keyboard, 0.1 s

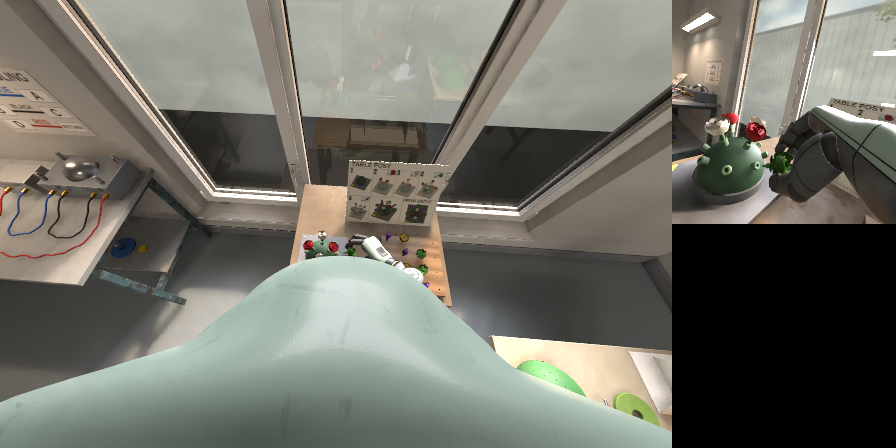R 66 855 355, -61 75 26, -27 -51 82, 32, tips 19 28 148, 31 79 150, 8 80 150, -14 52 67. Base. Camera 943, 0 87 49, 100 0 0

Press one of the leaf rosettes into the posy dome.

> x15
